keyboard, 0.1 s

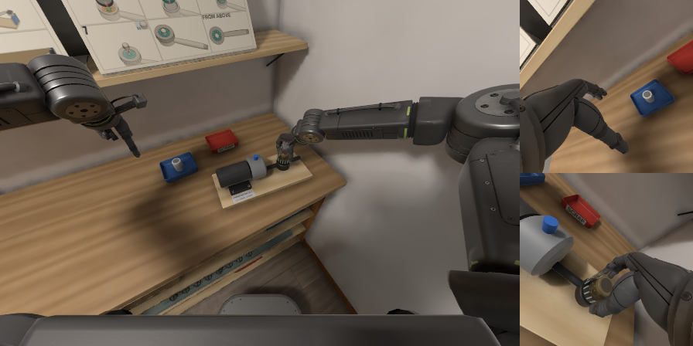R 94 452 465, 1 100 -2, -41 2 91, 57, tips 12 4 105, 20 74 105, 5 74 105, -9 34 53, -18 33 49. L -334 299 346, 1 100 0, 63 -1 -78, 81, tips 13 11 103, 20 -89 104, 5 -90 105, -8 -34 56, -18 -33 50. Base. Head 0 50. Camera 545, 0 77 64, 100 0 0

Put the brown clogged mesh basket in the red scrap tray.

R> e12 x1
